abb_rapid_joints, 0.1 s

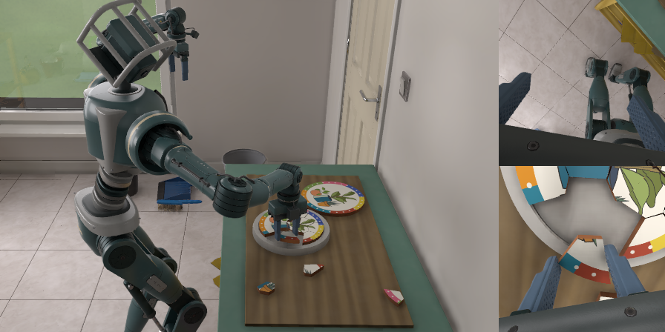R joints 64 81 -80 111 -100 78 -54, 374 -398 76, 0 -1 -100, 100 -9 0, 50. L joints 143 66 -106 114 -57 111 -129, 329 301 399, 0 -1 -100, 0 -100 1, 110. Torso joints 384. Base. Camera -418 -1526 1033, 45 77 -47, 87 -50 1
T_ROB_R: MoveAbsJ [64.2,80.8,-79.7,111.4,-99.9,77.6,-53.5], vmax, fine, tool0;
T_ROB_R: g_MoveTo 50.5;
T_ROB_L: MoveAbsJ [142.9,66.3,-106.3,113.7,-56.9,110.6,-129.4], vmax, fine, tool0;
T_ROB_L: g_MoveTo 110.0;
Set_torso [384.3];
Set_base [0.0,0.0,0.0];

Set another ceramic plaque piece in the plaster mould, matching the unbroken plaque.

T_ROB_R: MoveAbsJ [68.0,78.5,-84.3,110.5,-100.2,76.3,-58.5], vmax, fine, tool0;
T_ROB_R: g_MoveTo 42.6;
T_ROB_L: MoveAbsJ [142.9,66.3,-106.3,113.8,-56.9,110.5,-129.3], vmax, fine, tool0;
